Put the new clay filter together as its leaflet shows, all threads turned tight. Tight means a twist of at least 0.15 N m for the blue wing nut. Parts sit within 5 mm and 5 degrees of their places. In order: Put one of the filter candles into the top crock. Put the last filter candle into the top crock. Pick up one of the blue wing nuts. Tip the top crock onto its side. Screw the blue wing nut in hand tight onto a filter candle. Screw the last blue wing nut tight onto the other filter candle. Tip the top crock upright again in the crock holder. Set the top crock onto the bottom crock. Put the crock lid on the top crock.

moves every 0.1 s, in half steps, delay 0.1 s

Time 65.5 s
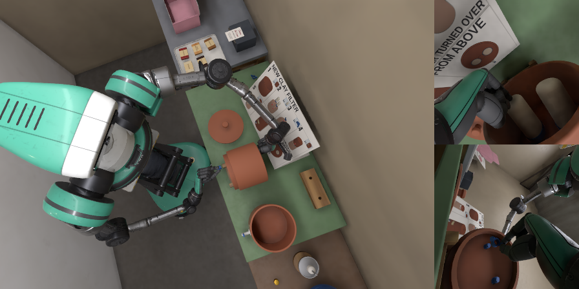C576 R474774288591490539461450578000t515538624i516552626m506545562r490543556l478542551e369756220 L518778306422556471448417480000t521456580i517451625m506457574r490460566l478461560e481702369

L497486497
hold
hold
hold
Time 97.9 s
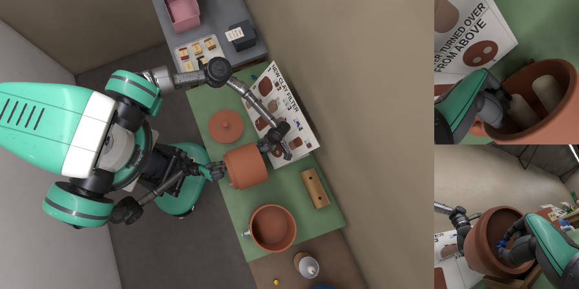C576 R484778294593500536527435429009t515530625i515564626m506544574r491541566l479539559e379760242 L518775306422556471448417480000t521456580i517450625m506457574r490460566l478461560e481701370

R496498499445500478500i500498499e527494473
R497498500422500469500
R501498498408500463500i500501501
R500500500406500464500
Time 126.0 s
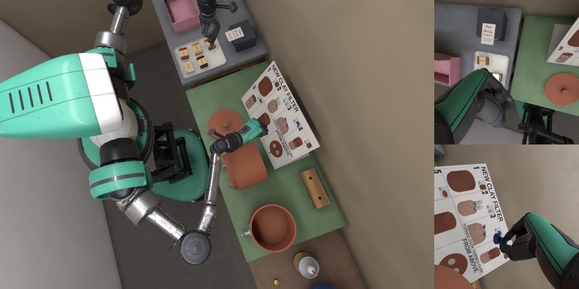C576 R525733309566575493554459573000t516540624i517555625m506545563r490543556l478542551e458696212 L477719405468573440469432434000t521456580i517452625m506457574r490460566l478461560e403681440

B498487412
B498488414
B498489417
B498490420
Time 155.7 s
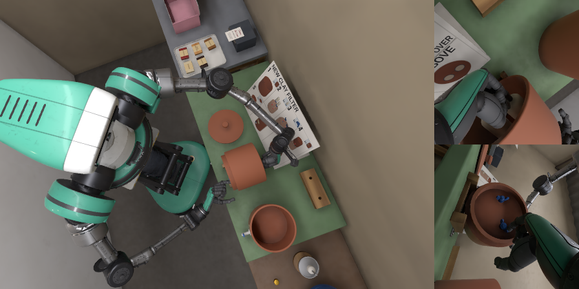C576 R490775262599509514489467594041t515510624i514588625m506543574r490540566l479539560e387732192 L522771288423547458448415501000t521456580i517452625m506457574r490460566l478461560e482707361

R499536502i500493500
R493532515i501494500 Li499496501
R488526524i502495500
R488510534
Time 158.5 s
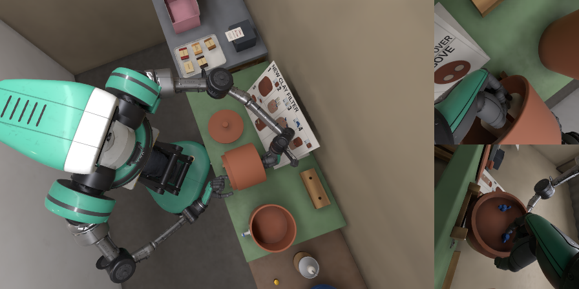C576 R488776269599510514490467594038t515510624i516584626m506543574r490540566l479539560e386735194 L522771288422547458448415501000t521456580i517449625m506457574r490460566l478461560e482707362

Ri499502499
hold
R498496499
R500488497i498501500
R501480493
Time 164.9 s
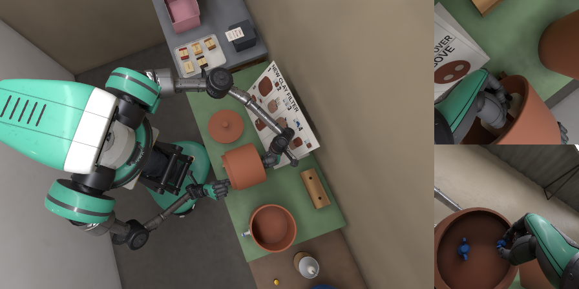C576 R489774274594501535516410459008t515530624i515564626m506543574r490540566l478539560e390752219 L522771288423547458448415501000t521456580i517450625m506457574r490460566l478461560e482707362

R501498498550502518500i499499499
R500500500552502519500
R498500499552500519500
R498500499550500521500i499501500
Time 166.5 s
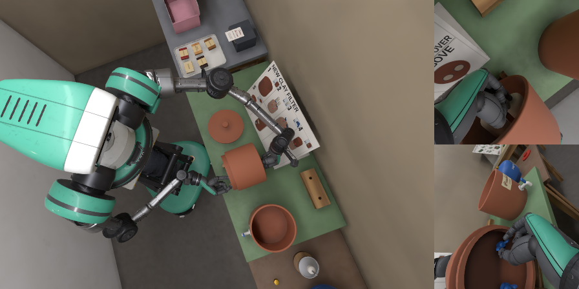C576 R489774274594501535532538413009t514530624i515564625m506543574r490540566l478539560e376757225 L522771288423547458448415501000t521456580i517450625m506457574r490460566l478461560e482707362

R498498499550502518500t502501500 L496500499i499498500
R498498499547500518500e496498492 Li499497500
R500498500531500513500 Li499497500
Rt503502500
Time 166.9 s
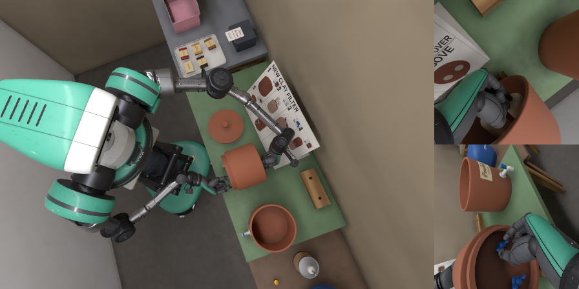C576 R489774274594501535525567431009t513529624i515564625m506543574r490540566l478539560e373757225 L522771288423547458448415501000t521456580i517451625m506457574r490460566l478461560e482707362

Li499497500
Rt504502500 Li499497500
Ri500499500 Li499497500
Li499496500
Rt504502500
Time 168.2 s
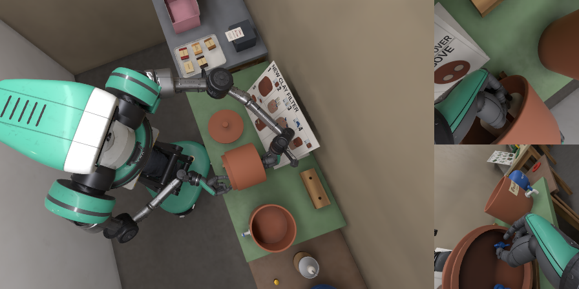C576 R488774273594501535534516407012t519528624i515566625m506543574r490540566l478539560e377757224 L522771288423547458448415501000t521456580i517450625m506457574r490460566l478461560e482707361

R478500492481500492500t498500500
R487500494443500478500
R496500499413500467500
R500498500401500462500e541492488
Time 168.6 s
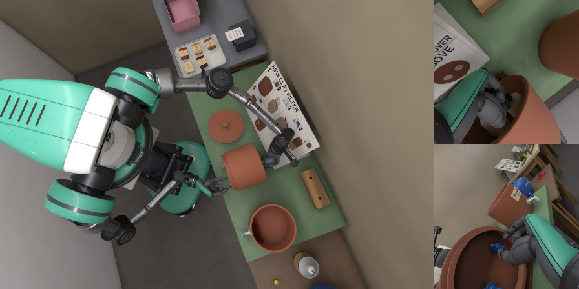C576 R484774272594501534534490407012t515528624i515566626m506543574r490540566l478539560e376756222 L522771288423547458448415501000t521456580i517450625m506457574r490460566l478461560e482707361

R500498503401498462500
R500500500401498462500
R500500500401498462500
R500498500401500462500
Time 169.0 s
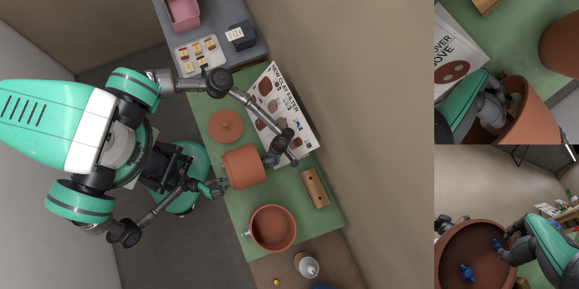C576 R484774272594502535527433431012t515528624i515566626m506543574r490540566l478539560e382754219 L522771288423547458448415501000t521456580i517450625m506457574r490460566l478461560e482707362

R499498502401498462500e535474464
R498498499401498462500
R498498499401498462500
R500500500401498462500
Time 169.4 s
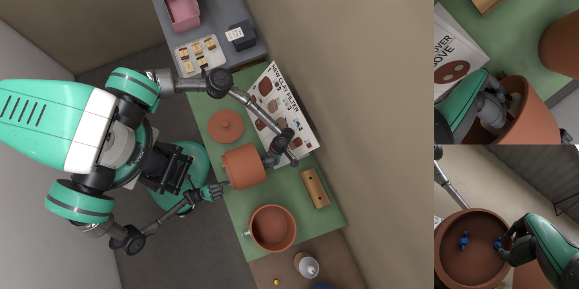C576 R484774272594501534501400500012t515528624i515566626m506543574r490540566l478539560e389748210 L522771288423547458448415501000t521456580i517450625m506457574r490460566l478461560e482707362

R500500500401498462500e519452443
R500498500401498462500
R500498500401498462500
R499498502400498464500
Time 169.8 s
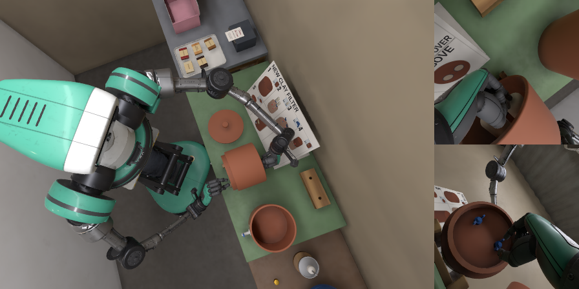C576 R484774272594501534480420556012t515528624i515566626m506543574r490540566l478539560e392741202 L522771288423547458448415501000t521456580i517450625m506457574r490460566l478461560e482707362

R498496499420498471500
R498496499457498486500
hold
hold
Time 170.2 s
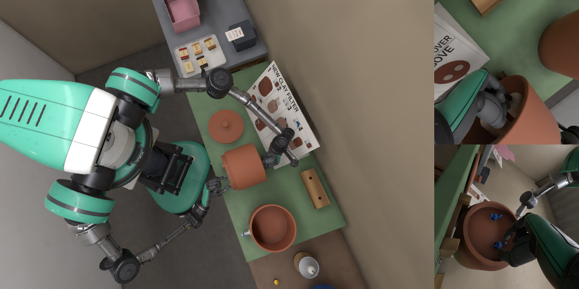C576 R484774272594501534468464588012t515528624i515566626m506543574r490540566l478539560e391733194 L522771288423547458448415501000t521456580i517450625m506457574r490460566l478461560e482707362

R499498502500500500500
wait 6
R497500500
hold
hold
hold
R507498504i500498500
R516498508t500506499i501493498m500500499r500500499l500500499
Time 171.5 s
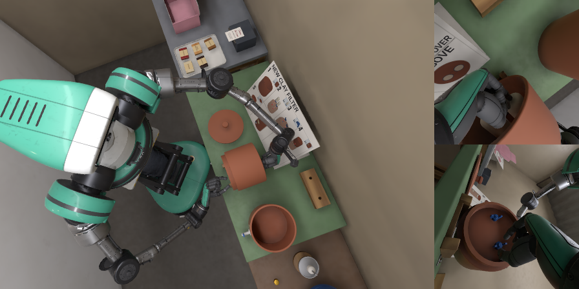C576 R484774272594501534468465588012t515528624i515566626m506543574r490540566l478539560e391733194 L522771288423547458448415501000t521456580i517450625m506457574r490460566l478461560e482707362

R522498511t500501500i500498500m500500501r500500501l501500500
R522500508t500504499i500495499m499500500r500500499
R515498504t501510497i501490497m500500498r500500498l500500498
R504498501506500502500t500501500i500499500m500501500r500501500l500499500
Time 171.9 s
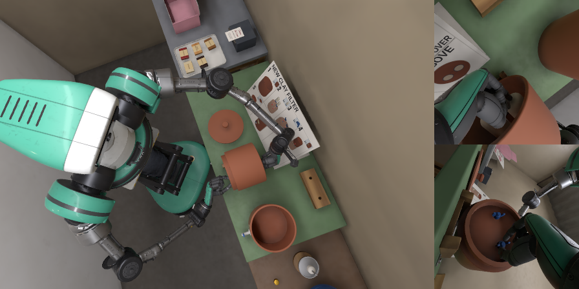C576 R489774274594501534468465588006t515531623i516561625m506543574r490540566l479539559e395734196 L522771288423547458448415501000t521456580i517450625m506457574r490460566l478461560e482707362

R498500499534500515500t500504499i501496499m500500499r500500499l500500499e504514517
R498500499565502525500t499495502i499506501m500500502r500500502l500500501
R500500500571502527500i499505501l500500501
R500500500562502523500t500495502i498506502m500500501r500500501
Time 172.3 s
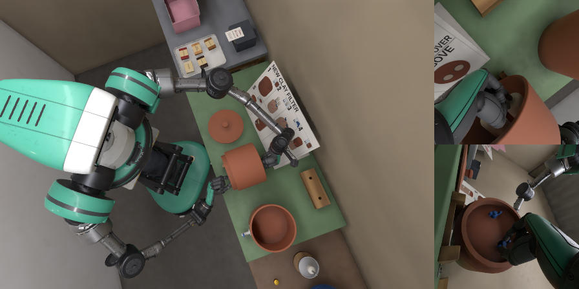C576 R488774274594502535474438574005t514533624i516561625m506544574r490540566l479539559e395738201 L522771288423547458448415501000t521456580i517449625m506457574r490460566l478461560e482707361

R500498500554502519500t501497501i499504501
R500498500553502518500
R500498500552502519500e499524530
R500498500552502519500i499501500
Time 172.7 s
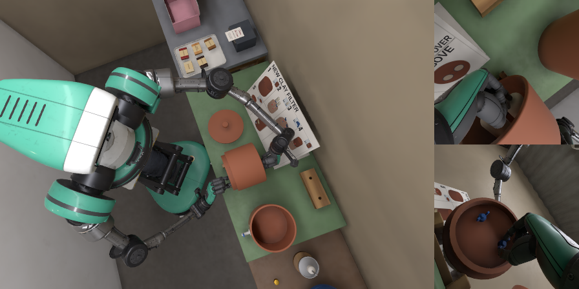C576 R489774274594502535483414549011t514529625i515565626m506544574r490540566l479539560e394743206 L522771288423547458448415501000t521456580i517450625m506457574r490460566l478461560e482707361

R498500499552502519500t501501500
R498500499550502518500i499500500
R500500497540502515500
R500500497526500509500t500501499
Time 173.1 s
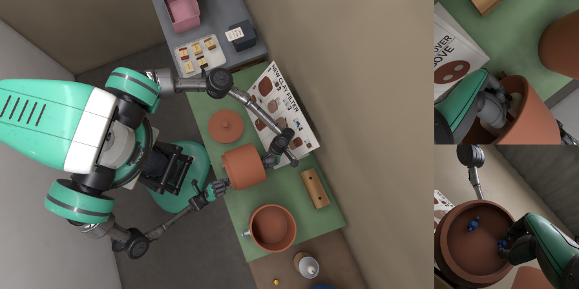C576 R489774274594502535497401512011t515529625i515565626m506544574r490540566l479539560e393748213 L522771288423547457448415501000t521456580i517450625m506457574r490460566l478461560e482707361

R500498497519500505500i499499500
R498498499518502507500
R498500499518502507500
R498500499518500507500i500499499
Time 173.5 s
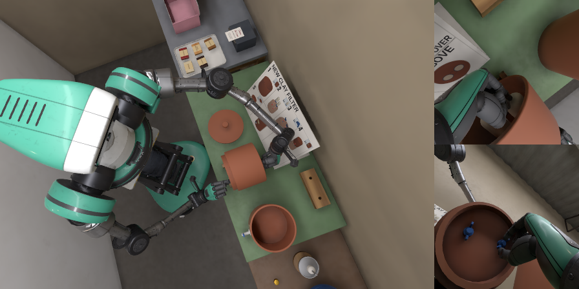C576 R489774274594501534502400498009t515530624i515564626m506544574r490540566l479539560e392750215 L522771288423547458448415501000t521456580i517450625m506457574r490460566l478461560e482707361

R500500497529500511500
R500500497543500517500e493512515
R498500499552502519500
R498500499549502520500
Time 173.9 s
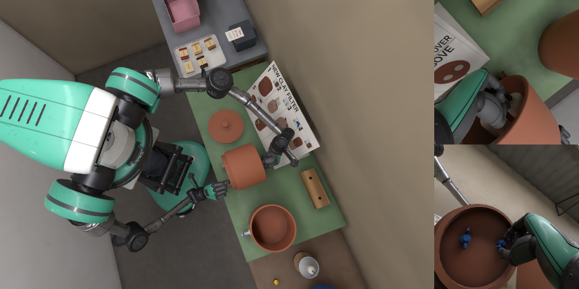C576 R489774274594501535509403479009t515530624i515564625m506544574r490540566l479539560e391751217 L522771288423547458448415501000t521456580i517450625m506457574r490460566l478461560e482707361

R498500499537502515500
R498500499526500509500
R498500499519500505500
R498500499518500507500 L497500500
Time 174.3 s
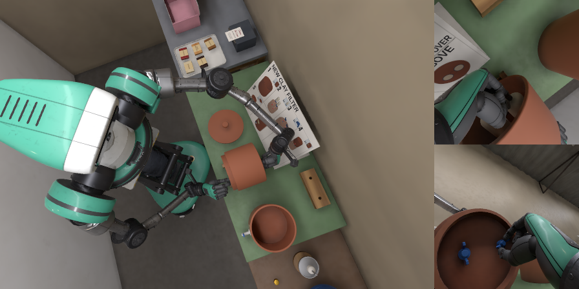C576 R489774274594501535518413454009t515530624i515563625m506544574r490540566l479539560e388753220 L522771288423547457448415501000t521456580i517450625m506457574r490460566l478461560e482707362

R498500499515502507500i499500500
R498500499519502508500
R498500499529500511500t500503500i500497500
R500500500498500499500t501508498i501492498m500500497r500500497l500501498
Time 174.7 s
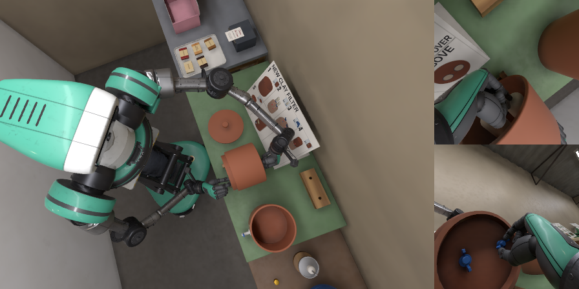C576 R489774274594501534522421443009t515530624i515563625m506544574r490540566l479539560e387754221 L522771288423547458448415501000t521456580i517450625m506457574r490460566l478461560e482707362

Rt501513496i502488496l501500497
Ri502488496m500500497r500500497l501501497
R497500500m500500497r500500497l501501497
Rt502508498m500500497r500500497
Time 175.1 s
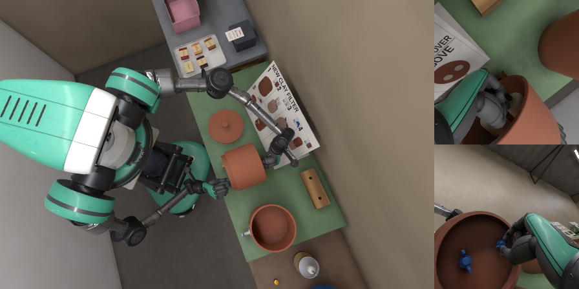C576 R489774274594501534521420444001t515536623i516559624m506544571r490540563l479540557e387754222 L522771288422547458448415501000t521456580i517450625m506457574r490460566l478461560e482707362

Rt501505499i500494498m500500497r500500497l500500498
R498500499516500506500t501498501i499502501m500500497r500500497l500500498 L496500499
R498500499535500514500t501497501m500500497r500501498l500501498
R498500499549500520500i499502501m500500499r500501500l500500501
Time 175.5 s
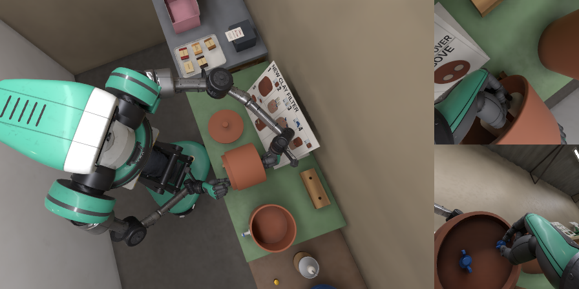C576 R489774274594501534523425439002t514534623i516560625m506544567r490540559l479540554e385755222 L522771288423547458448415501000t521456580i517450625m506457574r490460566l478461560e482707362

R500500500553500521500t501497501i499502500m500500503r500501503l500499503 L497500500
R500500500553502521500m500500504r500500504l500499504e483506512
R501500498553502521500i499502500m500500505r500499504
R500500497553502521500l500500502
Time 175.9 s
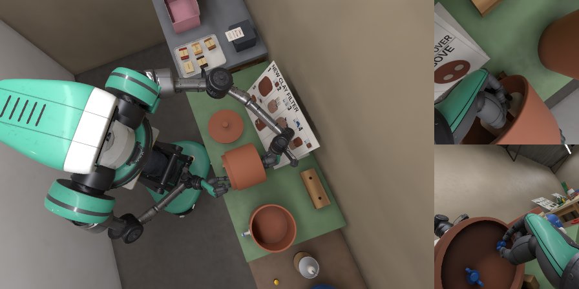C576 R489774275594501534531454417006t512531624i516561625m507544570r490541562l478540557e381756225 L522771288423547458448415501000t521456580i517449625m506457574r490460566l478461560e482707362

R500502497554500519500
R500502497553500521500
R498502499555500522500
R498504499555502522500e482504506
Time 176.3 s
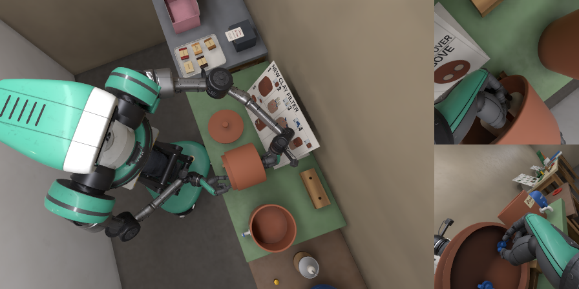C576 R489773274594501535534486407007t510530624i517560625m507544572r490540564l478540558e378757226 L522771288423547458448415501000t521456580i517449625m506457574r490460566l478461560e482707361

R500504500553502521500
R500504500543500517500 Li500497500
R500500500493500496500
hold
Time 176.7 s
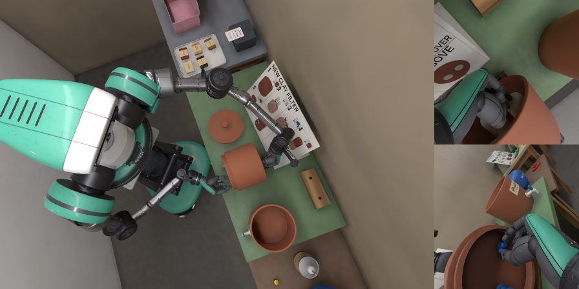C576 R489773274594501534533523409007t507530624i517560625m507544572r490540564l478540558e375758227 L522771288423547458448415501000t521456580i517449625m506457574r490460566l478461560e482707361

hold
hold
hold
R500498500518500507500
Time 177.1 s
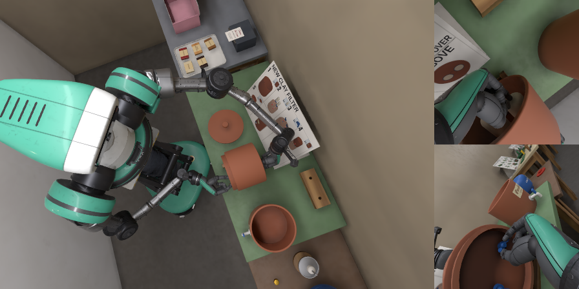C576 R489773274594500534534510406007t509530624i516560625m507544572r490540564l478540558e376758227 L522771288423547458448415501000t521456580i517450625m506457574r490460566l478461560e482707362

R500498500531500513500 Li499497500
R500500500528500510500 Li499496500
hold
hold
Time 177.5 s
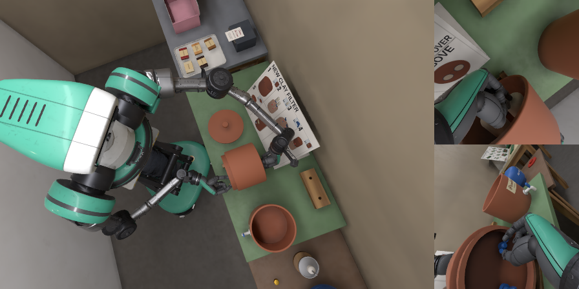C576 R489773274594500534533526409007t506530624i517560625m507544572r490540564l478540558e374758228 L522771288423547458448415501000t521456580i517450625m506457574r490460566l478461560e482707362

R499502502465500489500m500500501r500500501l501500501e516496493 L503496503
R499502502431500477500t509499501i498505501 L511492506
R498500499418500471500t508495501i498508501m500500502r500500502 L521486509i499497500
R498498499429500473500t505492500i499510500l500500501 L525484510i500499500
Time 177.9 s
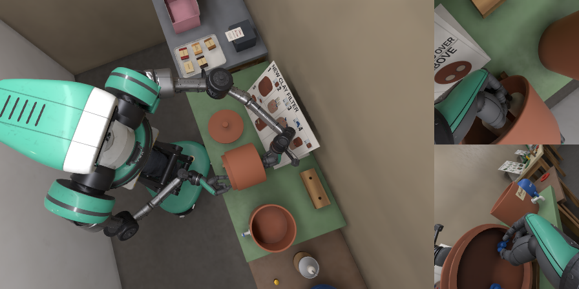C576 R489773274594501534534488407010t513529625i515564625m507544573r490540565l479540559e378757226 L524770289422547458448415501000t521456580i517450625m506457574r490460566l478461560e482707360

R491498498457500483500i500507500 L524476515i500501500
R485500496482500493500 L519470521i500501500
R474500491 L515462526
R468498489493500496500i500501500 L514460527
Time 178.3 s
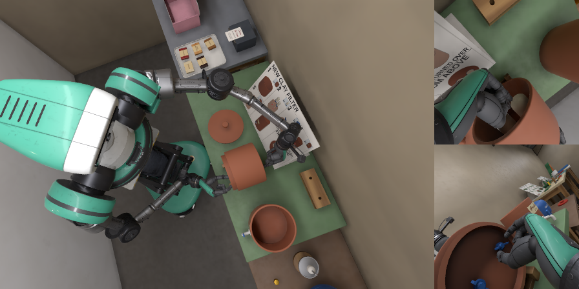C576 R487773273594501534532468411020t515522624i515571625m507544574r490540566l479540560e379757225 L528765292422547458448415501000t521456580i517452625m506457574r490460566l478461560e482705359

R476500491459498484500 L510458526505502504500
R490500497420498471500e529488475 L506458524511504509500
R501500498397500461500e544484472 L508458519520506514500
R503500500391500459500 L506460518524506518500
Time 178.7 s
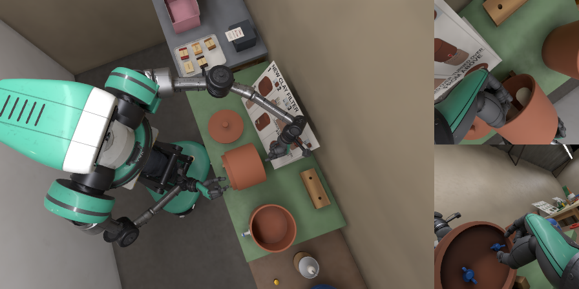C576 R483773272594501534527435429020t515522624i515571625m507544574r490540566l479540560e378755221 L530757297420546461451413498000t521456580i517452625m506457574r490460566l478461560e483701360

R501500498391500459500 L504464514523506516500
R498498499391498459500 L500472510517504514500
R499498502393498460500e531462447 L498484506
R497500497398498463500
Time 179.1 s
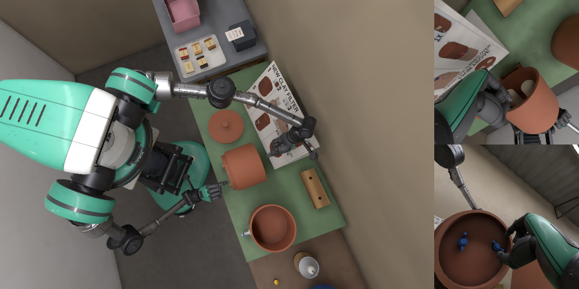C576 R483773272594501534503400495020t515522624i515571625m507544574r490540566l479540560e385751214 L531750300415542469460409486000t521456580i517452625m506457574r490460566l478461560e484697347

R479498491427498481500
R462496484460498501500
R466494488486498507500
R485496493
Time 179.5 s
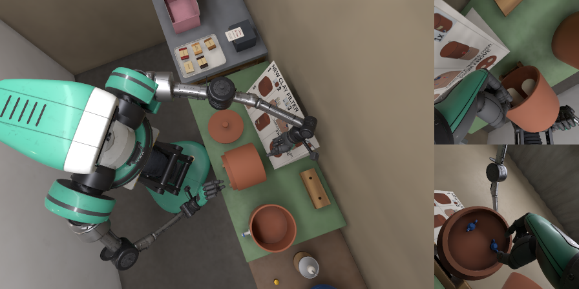C576 R478773270594507533494408538020t515522624i515571625m507544574r490540566l479540560e384743202 L531750301415542470460409486000t521456580i517452625m506457574r490460566l478461560e484697346

hold
R503500500500500500500
hold
Lt500500502i500497501m500500501
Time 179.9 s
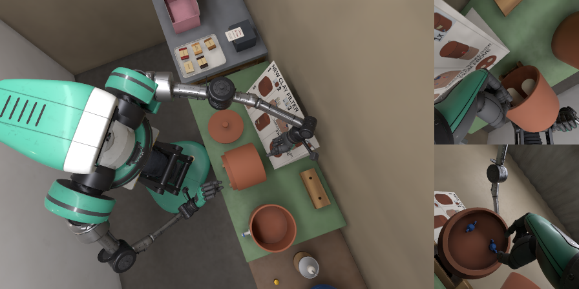C576 R477773270594508534494408538020t515522624i515571625m507544574r490540566l479540560e383742200 L531750300415542470460409486000t521456580i517452625m506457574r490460566l478461560e484697346

Lt499502518i499483504m499499512
Lt497519538i501463504m498487534
Lt496542541i504457501m499456547
Lt496552525i505465498m501442537l501500500
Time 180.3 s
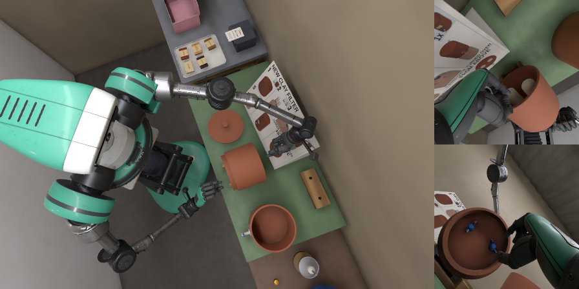C576 R477773270594507534494408538020t515522624i515571625m507544574r490540566l479540560e383742200 L530750300415542470460409486009t519463609i517426629m505452599r490460566l478461560e484697346

Li506476495m502452516
Lt499520497i504486496m502475501
Lm500491499
hold
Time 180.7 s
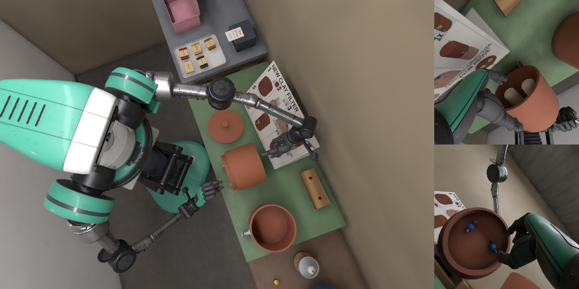C576 R477773270594507534494408538020t515522624i515571625m507544574r490540566l479540560e383742200 L530750300415542470460409486096t515511623i524395624m506395625r490460566l479461560e484697346

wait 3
Ri500501500
Rt500494502i501508502m499500508
Rt500482502i502519502m498505527
Rt500473500i506527500m497537546
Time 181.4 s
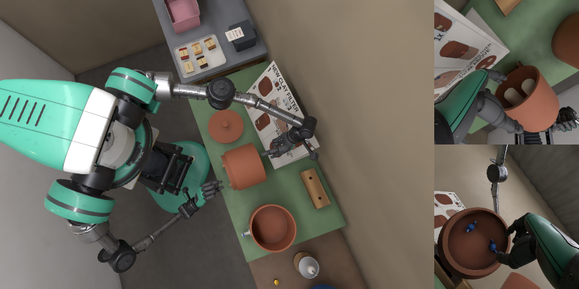C576 R477773270594507534494408538032t515515626i516580627m507543585r490540566l479540560e383742200 L530750300415542470460409486096t515512623i524394624m506394625r490460566l479461560e484697346

Rt500473497i506522498m496559541
Rt500482497i506516497m501552522
Rm504528503
Rm504511499
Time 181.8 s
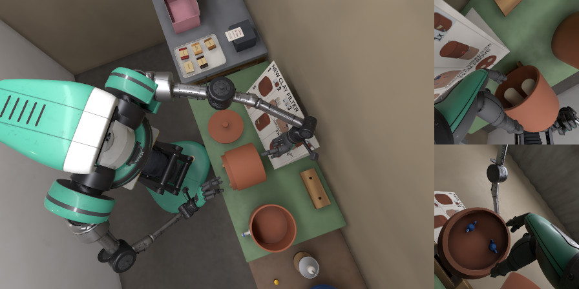C576 R477773270594507534494408538096t515489623i523605625m504601626r490540566l479540560e383742200 L530750300415542470460409486096t515512623i524394624m506394625r490460566l479461560e484697346

hold
hold
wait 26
L498500499t500493501i500507501m500503500
L497500497m500505500
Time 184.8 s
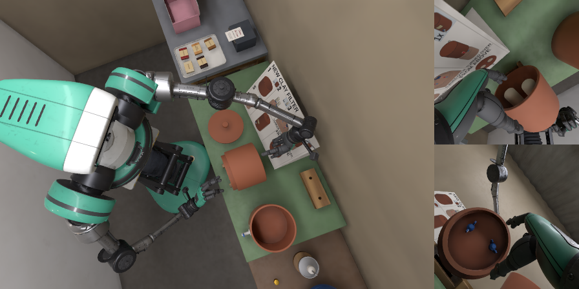C576 R477773270594507534494408538096t515488623i524606624m507606625r490540566l479540560e383742200 L530750300415542470460409486096t515511623i524396624m506394625r490460566l479461560e484697346

L496500499m500505500
L496498499502502501500t499497501i500502500m500501500
Lt500499500m500503500
L498498499500500500500
